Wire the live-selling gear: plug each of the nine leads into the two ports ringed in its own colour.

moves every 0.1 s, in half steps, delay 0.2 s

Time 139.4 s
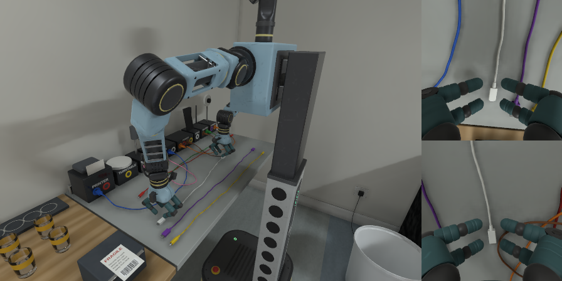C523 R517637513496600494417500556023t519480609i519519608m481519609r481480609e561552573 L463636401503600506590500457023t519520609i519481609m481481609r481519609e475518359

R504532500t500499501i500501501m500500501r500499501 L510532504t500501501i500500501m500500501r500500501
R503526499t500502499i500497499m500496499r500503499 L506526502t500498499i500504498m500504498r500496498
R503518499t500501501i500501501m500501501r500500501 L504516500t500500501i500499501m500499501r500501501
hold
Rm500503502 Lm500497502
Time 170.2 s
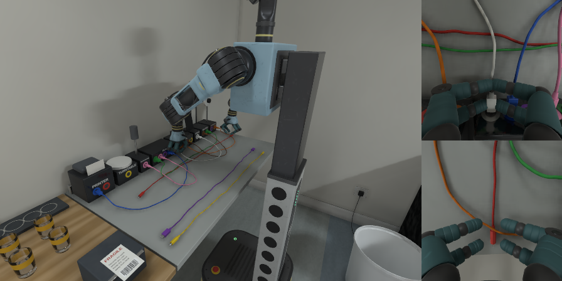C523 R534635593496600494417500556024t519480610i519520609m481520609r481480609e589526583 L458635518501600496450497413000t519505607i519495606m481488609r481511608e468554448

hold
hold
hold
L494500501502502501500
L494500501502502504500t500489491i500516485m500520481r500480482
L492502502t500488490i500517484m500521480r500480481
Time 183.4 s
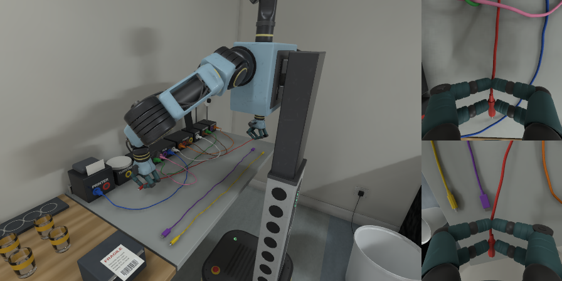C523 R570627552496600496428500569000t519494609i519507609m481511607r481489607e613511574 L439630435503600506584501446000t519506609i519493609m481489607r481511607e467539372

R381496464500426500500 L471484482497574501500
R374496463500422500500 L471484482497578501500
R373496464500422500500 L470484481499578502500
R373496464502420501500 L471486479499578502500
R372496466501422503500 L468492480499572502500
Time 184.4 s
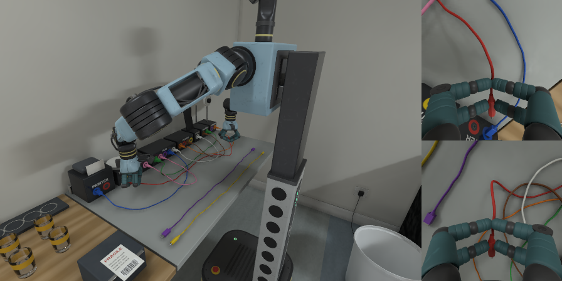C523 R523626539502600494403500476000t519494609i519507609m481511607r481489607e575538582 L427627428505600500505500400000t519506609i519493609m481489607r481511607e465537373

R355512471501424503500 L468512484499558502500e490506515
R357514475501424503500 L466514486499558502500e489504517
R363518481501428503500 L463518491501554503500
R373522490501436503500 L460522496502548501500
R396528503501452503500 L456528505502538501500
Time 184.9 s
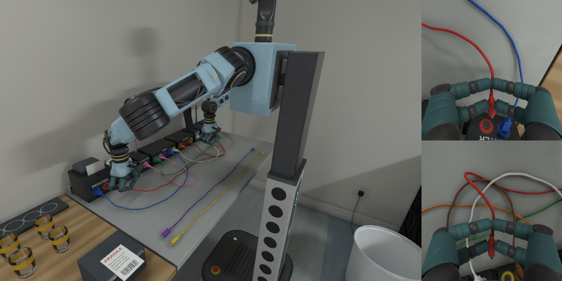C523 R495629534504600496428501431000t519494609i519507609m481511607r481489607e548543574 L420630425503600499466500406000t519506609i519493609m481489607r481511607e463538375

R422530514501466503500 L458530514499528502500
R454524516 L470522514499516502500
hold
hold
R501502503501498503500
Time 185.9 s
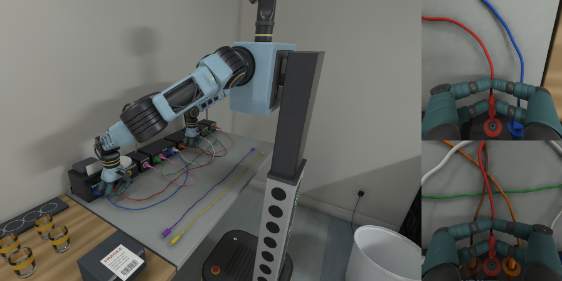C523 R477635535504600498451500413000t519494609i519507609m481511607r481489607e537546566 L412635426503600499446500416000t519506609i519493609m481489607r481511607e461543382

L503496502
R503500502
hold
L503498502
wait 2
R495498504502502501500 L491500506502502504500
R487500506502504504500 L479502510505502508500
R481500507 L475502513
R483500508 L478500512
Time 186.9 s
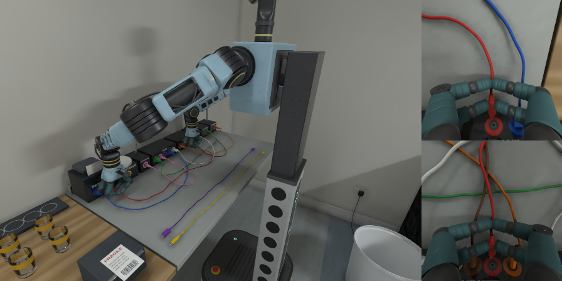C523 R476635536503600499450500413000t519494609i519507609m481511607r481489607e536546566 L411635427501600500446500416000t519506609i519493609m481489607r481511607e460543383

R485498509 L485498509
R486498510 L487498509
hold
hold
L498498503
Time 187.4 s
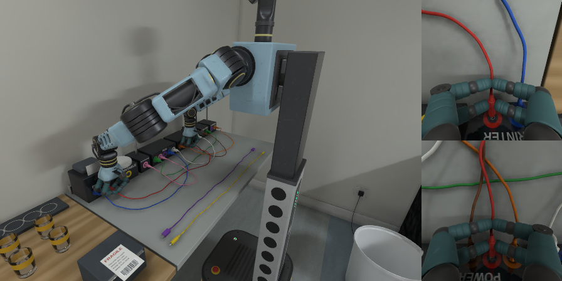C523 R473635537502600499450500414000t519494609i519507609m481511607r481489607e535546564 L407636429499600501445500416000t519506609i519493609m481489607r481511607e460544385

L498498503
hold
hold
R497500505t500507494i500490492m500492495r500508495 L497498505t500493495i500511492m500509495r500492495
R493500507i500489492 L493498507i500511491m500509494
R490500508 L490498508
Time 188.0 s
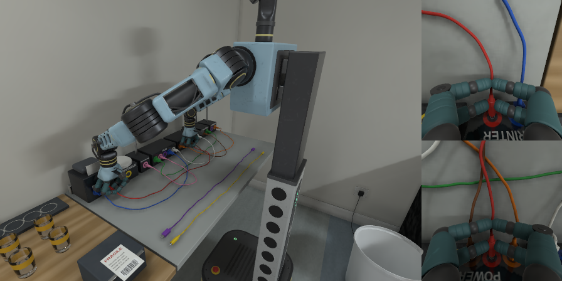C523 R472635537502600499450500414000t519494609i519507609m481511607r481489607e535546564 L407636429499600501445500416000t519506609i519493609m481489607r481511607e459544386

R490500508 L490498508
L490498508
R493500507
Rr500509494
R493500507 L493498507
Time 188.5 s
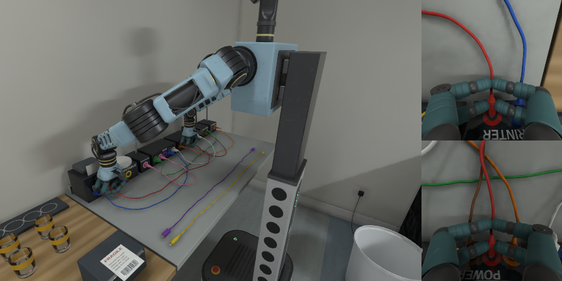C523 R472635537502600499450500414000t519494609i519506609m481510607r481489607e534546563 L406635429499600501445500416000t519506609i519493609m481489607r481511607e459545387

hold
Lr500492494
Lt500494496i500510493m500507496r500493496
R497500505 L498498503t500496497i500507495m500504498r500496498
R501500503 L502500501t500497498i500505497m500502499r500498499
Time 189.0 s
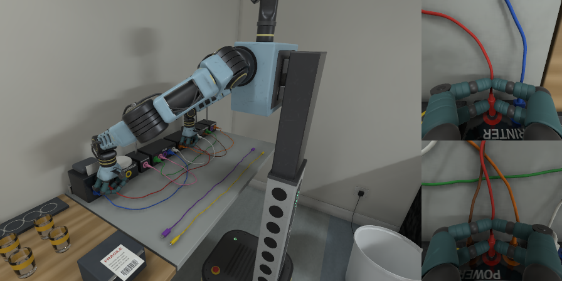C523 R472635537502600499450500414000t519494609i519506609m481510607r481489607e534546563 L406635429499600501445500416000t519506609i519493609m481489607r481511607e459545387

R503500502t500504496i500494494m500495496r500506496 L502500501t500500499i500502498m500501500r500499500
Rt500497499i500502499m500500499r500501500 Lt500505500i500497499m500498501r500502501
Rt500492500i500507500m500504501r500497501 Lt500508500i500493499m500497501r500503501
Rt500492501i500508501m500504502r500496502 Li500493500m500497501r500503501
R502500501
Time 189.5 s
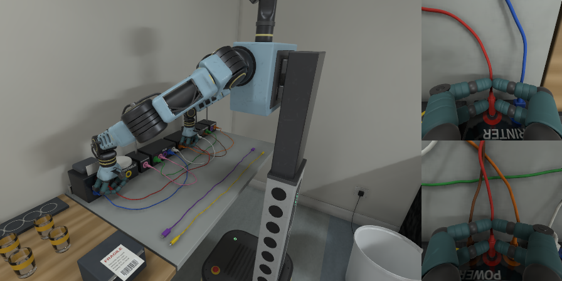C523 R472635538502600499450500414002t519491608i519509608m481512607r481488608e535546564 L406636430499600501445500416004t519511609i519491609m481487608r481513608e459544387

Rm500503502r500497502 Lr500502501
Lr500502501
R506502499m500503502r500497502 L504498498498500499500
R520502491499500497500 L510498495487496499500
R532504483499502497500t500501499i500499499m500501501r500499500 L517498492473492497500r500502502
R532506483t500503498i500496498m500497499r500504498e509500508 L522502488475492498500
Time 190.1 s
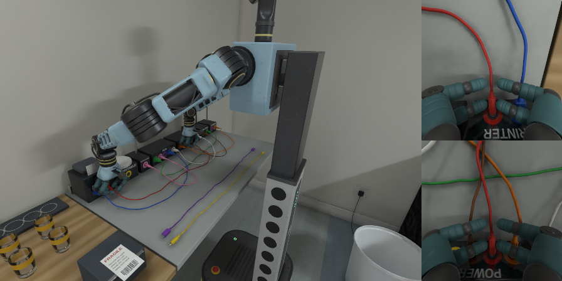C523 R472635538502600499450500414013t519485609i519515609m481514609r481485609e535546564 L406635429499600500445500416013t519514609i519486609m481486609r481514608e459544387

R525508487t500505497i500492496m500493496r500508496e504500505 L522504488
R513508494498500499500t500507495i500490493m500489492r500511492 Lr500501500
R508508498t500499501i500501501m500501501r500499501 L510504495r500500499
R506506499t500497503i500505504m500504504r500496504 Lr500499499
Rm500505505r500495505
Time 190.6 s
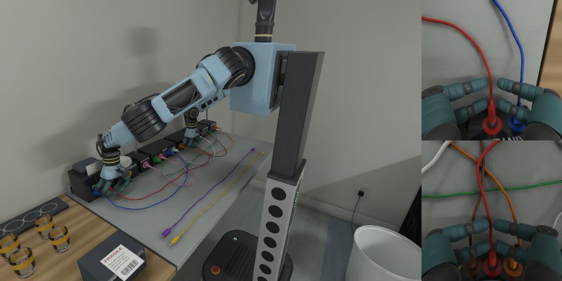C523 R476636535503600499449500414000t519491605i519507604m481509605r481492605e536546565 L409636427500599488448490415013t519515609i519486609m481486609r481516610e459545387

Ri500503502r500497502
Rm500503503
Rr500498501
hold
Rm500502501r500497502
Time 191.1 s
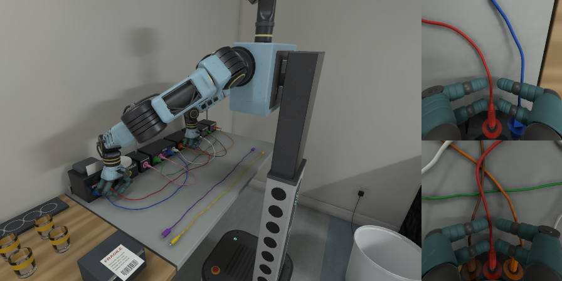C523 R476637535503600498449500414009t519487609i519512609m481513610r481488608e536546565 L410637427501599488448490415013t519515609i519486609m481486609r481515609e459545388

R504504500
hold
L503498502498500499500
R504504500t500505500i500495500m500495500r500503501 Lt500495500i500505500m500505500r500495500
Rr500504501
Rt500505500i500495500m500494499r500505500 Lt500495500i500505500m500505500r500495500
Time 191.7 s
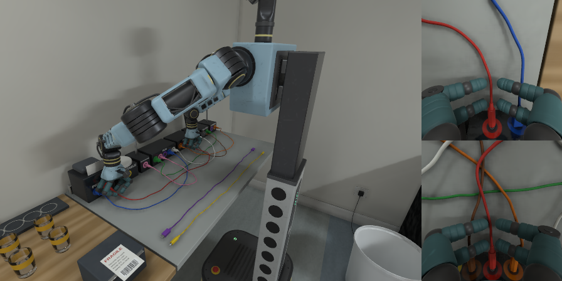C523 R476637535503600498449500414009t519488609i519512609m481513610r481488609e536546565 L410637427501599488448490415013t519514609i519486609m481486609r481515609e459545388

Rt500505500i500495500m500494499r500505500 Lt500495500i500505500m500505500r500495500
Rt500505500i500495500m500500499r500500499 Lt500495500i500505500m500501500r500499500
Rt500505500i500495500m500500499r500499500 Lt500495500i500505500
Rt500506499i500494499 L502498501t500495500i500505500m500499499r500500499
Rt500504498i500495498r500500499 Lt500494499i500506499m500500499r500500499
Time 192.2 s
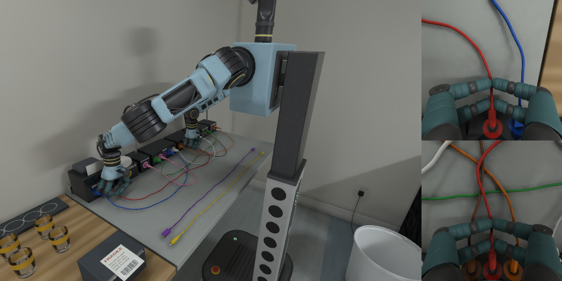C523 R476637535503600498449500414000t519495610i519507610m481510610r481491609e536546565 L410637427501599488448490415000t519506610i519493610m481490610r481510610e459545388

Rt500504496i500494495m500495497r500504498 Li500507498
Rt500506495i500490492m500492495r500508496 Lt500497497i500504496m500503498r500497498
Rt500507493i500488490m500490493r500510494 Lm500504498r500496498
Lt500498496
Rt500507494 Lt500497496i500506495m500505497r500495497
Ri500489491 Lt500494495i500510493m500508495r500492495
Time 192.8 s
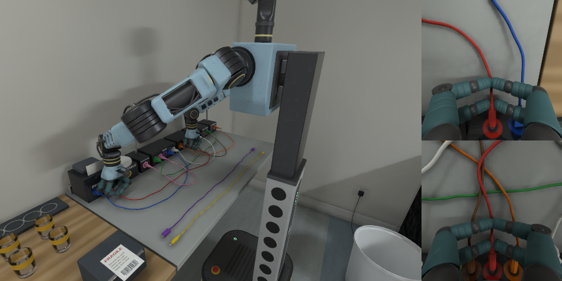C523 R476637535503600498449500414000t519496610i519506611m481509609r481492608e536547565 L410637427501599488448490415000t519505609i519493610m481491609r481509609e459545388

Lt500493495i500511492m500509494r500491494
hold
L502496501r500491494
hold
hold
L502498501
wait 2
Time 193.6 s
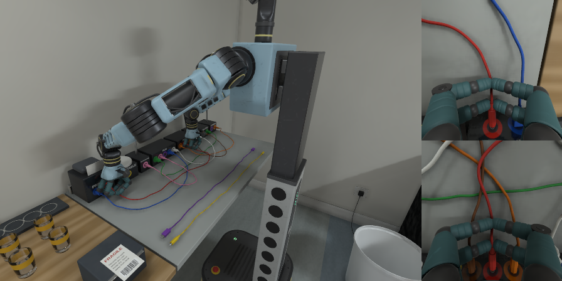C523 R476637535503600498449500414000t519496610i519506611m481509609r481492608e536547565 L410636427501599488448490415000t519504609i519494610m481491609r481509609e459545388

R502498501 L502496501
R502494501 L502494501
R502492501 L502492501
R501490503 L499490502
R497492505 L498492503
R492494505t500505496i500491494m500493496r500506496 L495494504
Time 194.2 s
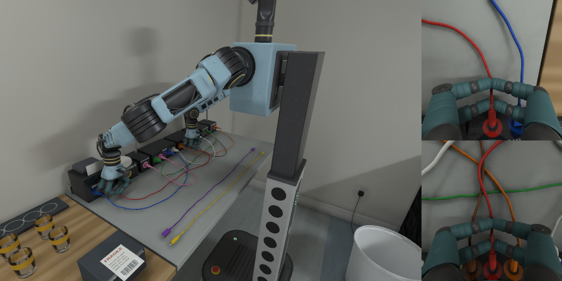C523 R476636535503600498449500414000t519496610i519506611m481509609r481492608e536546565 L410636427501599488448490415000t519504609i519494610m481491609r481509609e459545388

R488496507t500506496i500491493m500492495r500507496
R487498509t500507495i500490492m500491494r500508495 L494498506
Rt500507494i500489491m500490493r500509493 L494498506
R489500510
hold
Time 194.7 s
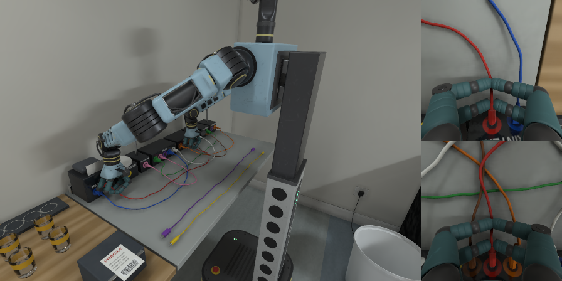C523 R476636535503600498449500414000t519496610i519506611m481509609r481492609e536546565 L410635427501599488448490415000t519504609i519494610m481491609r481509609e458545388

R490498508
hold
hold
R487498509t500508494i500488490m500489492r500510493 L490500508t500493494i500511491m500510492r500490492
R482498513 L486500510t500492494i500512491
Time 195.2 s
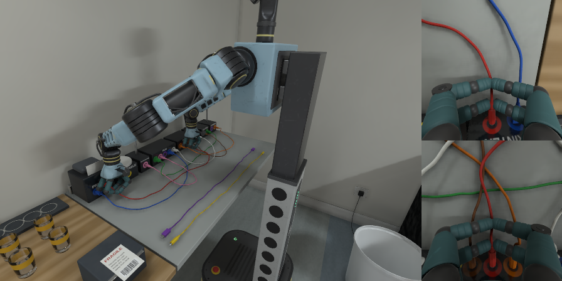C523 R476636535503600499449500414000t519496610i519506611m481509609r481492609e536546565 L409635427501599488448490415000t519504609i519494610m481491609r481509609e458545389

R480498513 L482500513
R476496515 L480500513
R477498514 L477500514
R477498514 L480500513
R477498514 Lm500510493
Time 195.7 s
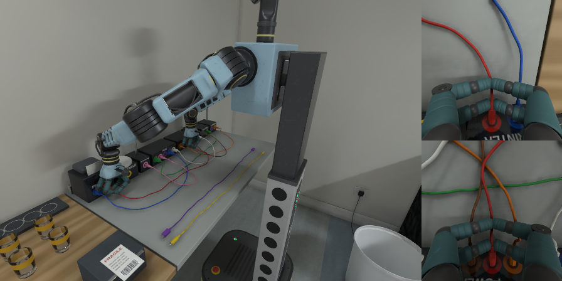C523 R474636536503600499449500414000t519496610i519506611m481509609r481492609e535546564 L408636428501599487448490415000t519504609i519494610m481491609r481509609e458546390

Rr500510492
hold
hold
hold
hold
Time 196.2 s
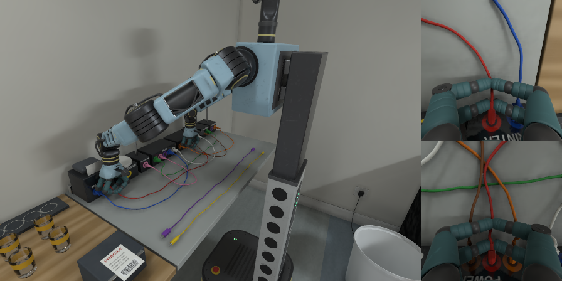C523 R474635536503600499449500414000t519496610i519506610m481509609r481491609e534546563 L408636428501599488448490415000t519504609i519494610m481491609r481509609e458546391

R491498506 L491500506
R498498503 L501500503
R499498502t500504496i500492493m500493494r500507494 L502500501t500497496i500507493m500506495r500494495
Rt500496498i500501497m500499498r500500498 Lt500505498i500498497m500499498r500501498
R498498503t500491499i500507498m500504499r500496499 Lt500510500i500492499m500494500r500505500
Rt500491500m500505500r500495500 Lt500509501i500491501m500493501r500506501
Rt500494501 Li500493501m500494501r500505501
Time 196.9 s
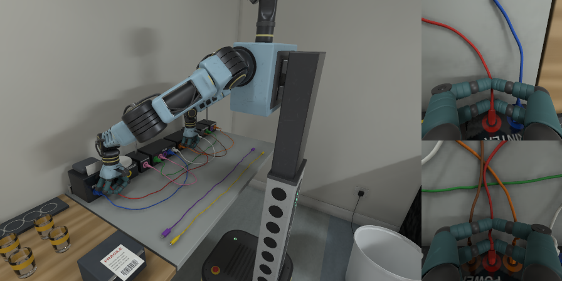C523 R474636536503600499449500414000t519493609i519507609m481510609r481490609e535546564 L408636428501599488448490415000t519507608i519493608m481490608r481510608e458546389

Ri500503501m500504501r500496501 Lr500504500
Rt500500499 Lm500499500r500503500
R504498500t500501500 L506496499500498500500m500501500
R513486494500506500500r500497501 L513484494500494500500
R527472491500514500500t500494500i500507500m500508500r500491501 L525470487500486500500t500505500i500495500m500496500r500506500
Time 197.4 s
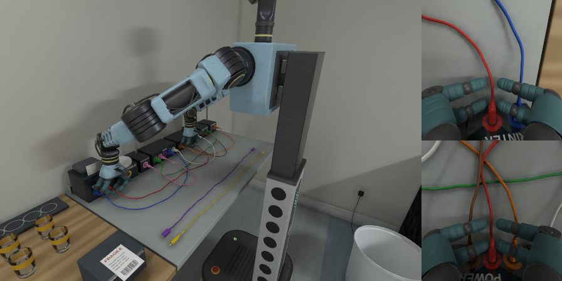C523 R473635537503600499449500414011t519486609i519513609m481514609r481487608e535546565 L408636428501599488448490415014t519515609i519485609m481484609r481516609e458545389

R559462490498530499500m500506500r500493501 L549460475502472501500r500504500
R593462493498546499500r500496500 L572460461503456499500r500502500
R623470498498562499500t500498500m500501500e590482560 L593466450504442498500
R645476500498572499500 L605472444506432499500
R654482504497578498500 L611478441506426499500
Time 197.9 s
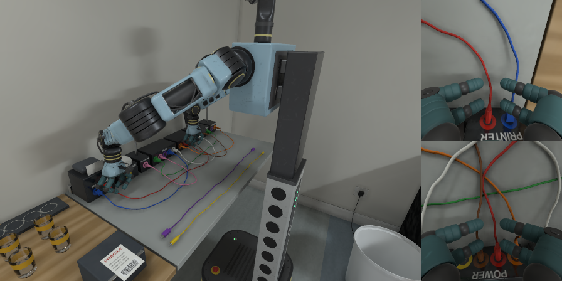C523 R482630535503600498435500424023t519481609i519520609m481520609r481479609e544544572 L415630424503599489463491408023t519519609i519480609m481481609r481520609e462540378

R658484506497580498500 L614480437506424499500
R659488507497582498500 L614484437506422499500
R661490508498582496500 L615488436506422499500
R664498510498582496500 L616496434506422499500
R666506511497580498500 L615504431506422499500
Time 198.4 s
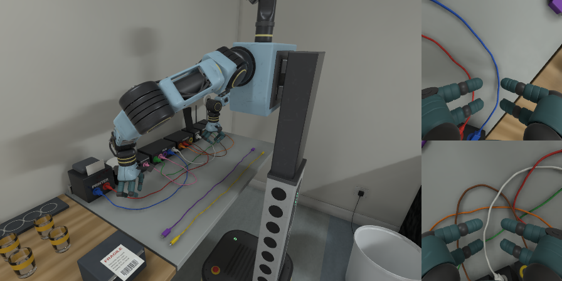C523 R511627536501600495406499466024t519480609i519520609m481520609r481479609e570540581 L436626412506600495511494401024t519520609i519480609m481480609r481520609e471525363

R668512512498580499500 L616512429506422499500
R667516514498580499500 L615516428506422502500
R661518515498578499500 L611520431506424502500
R650522515498574499500 L601524434506428502500
R617532510498560499500 L579532451504442500500
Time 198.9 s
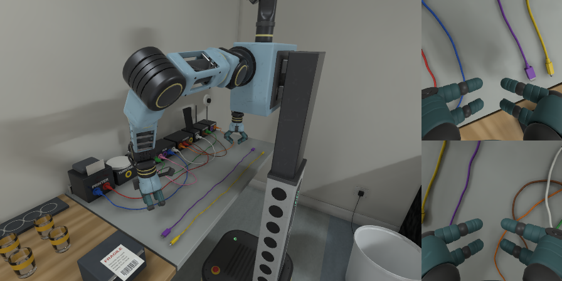C523 R544629539498600494402500521024t519480609i519520609m481520609r481479609e597529580 L458628399506600502560498420024t519520609i519480609m481480609r481520609e477510358

R580538508498546499500 L554538468503456499500
R544532505498528499500 L530530483500472500500
R519520503
L506508499500494500500
R503502499500502500500
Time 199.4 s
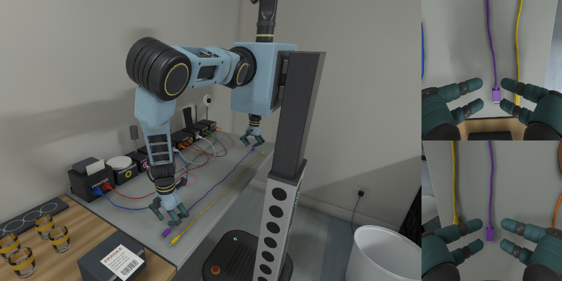C523 R562635541496600494415500553024t519480609i519520609m481520609r481479609e604524578 L471634391504600506583500444024t519520609i519480609m481480609r481520609e478510357

hold
L501500498
R500500500
hold
hold
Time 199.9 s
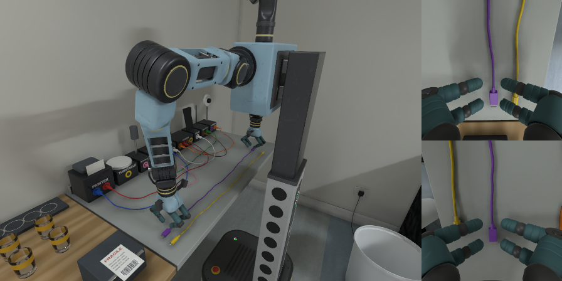C523 R563635541497600494416500554024t519480609i519520609m481520609r481479609e604524578 L471635391504600506584500446024t519520609i519480609m481480609r481520609e477510357

R499500502 L498500499
R497500501
L498500499
hold
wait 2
R499514497500498500500t500501500i500499500m500499500r500502500 L504512498500498500500t500499500i500501500m500501500r500499500
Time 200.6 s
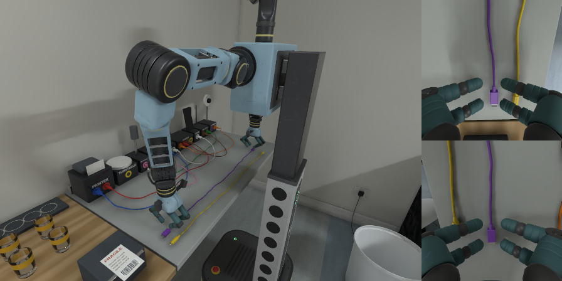C523 R562635541496600494416500554024t519480609i519520609m481520609r481479609e604524578 L471635391504600506584500446024t519520609i519480609m481480609r481520609e477510357

R499526494500496500500 L505526496500496500500
R498536492500494500500r500501500 L505536496500494500500
R497536493 L504538498
R498532496502496501500 L503532499
R501526498 L503526499
hold
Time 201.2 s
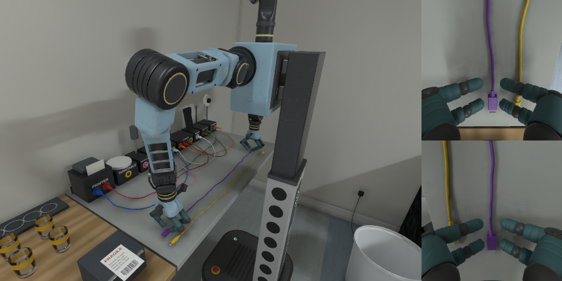C523 R562640540497600494415500552022t519481609i519519609m481520609r481481609e601529578 L471640390504600506585500448022t519519609i519481609m481481609r481519609e477516358

R503510499 L501510498
Rt500505500i500495500m500496501r500504501 Lt500495500i500505500m500504501r500496501
hold
R500508500t500505500i500495500 Lt500495500i500505500
R500508500t500505500i500495500m500497502r500503502 Lt500495500i500505500m500503502r500497502
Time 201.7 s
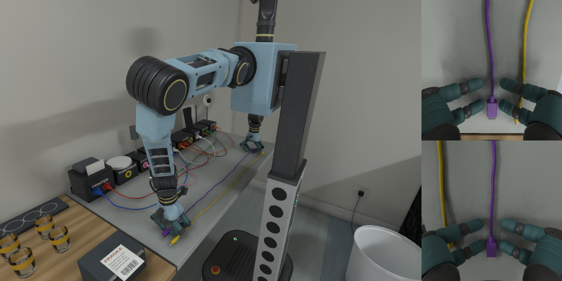C523 R562642540497600495414500551017t519484609i519517609m481517607r481483607e600531578 L471642390503600505586500448017t519516609i519483609m481483607r481517607e476517358

Rt500505500i500495500m500502502r500498502 Lt500495500i500505500m500498502r500502502
Rt500505500i500495500 Lt500495500i500505500
Rt500505500i500495500 Lt500495500i500505500
Rt500505500i500495500 Lt500495500i500505500
Rt500505501i500495501 Lt500495500i500505500
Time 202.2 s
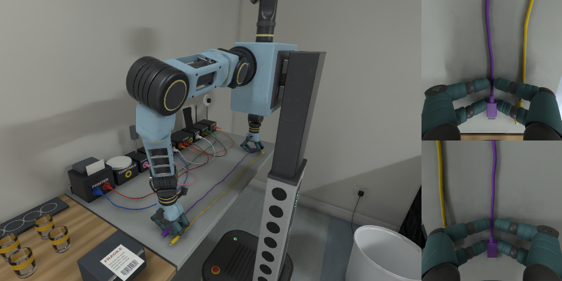C523 R562643540497600495414500551002t519492609i519510609m481515606r481486606e600531578 L471642390503600505586500448002t519508609i519490609m481485607r481515607e476517358

Rt500505500i500495500 Lt500495500i500505500
Rt500501499i500498499m500501502r500499502 Lt500499499i500502499m500500502r500500502
Rt500503497i500494496m500496499r500504499 Lt500496497i500506496m500504499r500496499
Rt500506495i500491493m500492497r500508497 L502508501500498500500t500494494i500510492m500508496r500492496
Ri500490492m500492496r500508496 Li500511492m500509496r500491496
